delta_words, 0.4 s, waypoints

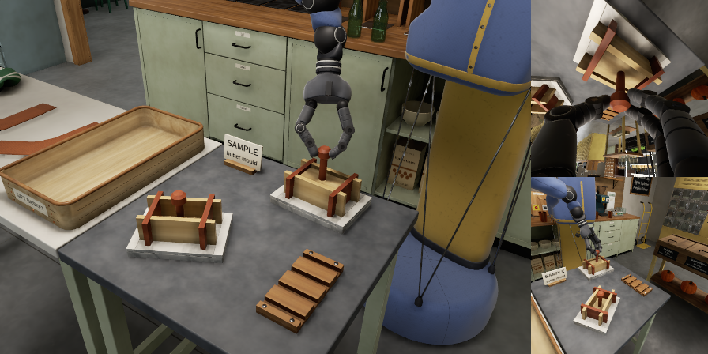R 146 537 963, -4 86 -51, 100 0 -8, 23, tips 0 -24 176, 15 22 178, -15 20 177. Camera 1493, 1 54 84, 100 -1 0

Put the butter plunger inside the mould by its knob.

R down 10 tipnear 1 close 14t500530486i500475491m500478491
